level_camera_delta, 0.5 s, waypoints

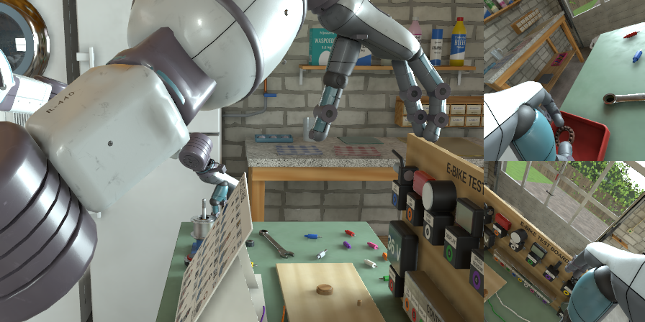R 168 111 731, 0 100 0, 98 0 19, 119, tips 21 -14 152, 30 130 154, 6 130 155. L -42 545 1708, -1 100 -1, -63 -1 -78, 17, tips 24 -31 134, 26 -82 136, 9 -55 79. Base. Camera 584, 0 21 98, 100 -1 0

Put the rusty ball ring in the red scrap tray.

R500500500t500500500 L500505500500500500485t500494498i501508497m500500500 B500500500
